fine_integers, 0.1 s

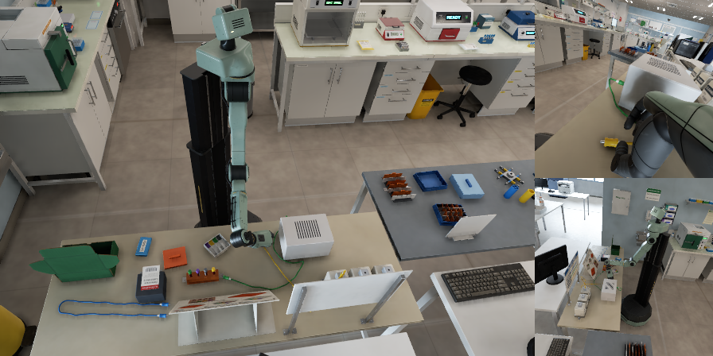R 408 -231 34, -25 23 -94, 67 74 0, 14, tips 22 33 129, 23 80 131, 8 52 89, -13 48 80. Base. Camera 893 -1016 1571, -34 56 -75, 82 58 6
40797,-23139,3410,-10106,-26240,-1813,1430,2202,3276,12853,2298,7995,13058,818,5237,8927,-1338,4819,7956,0,0,0

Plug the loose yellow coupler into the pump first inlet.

39163,-22372,1800,-10211,-26201,-1823,1455,2225,3350,12851,2269,8055,13061,737,5204,8914,-1340,4817,7920,-1,0,-1
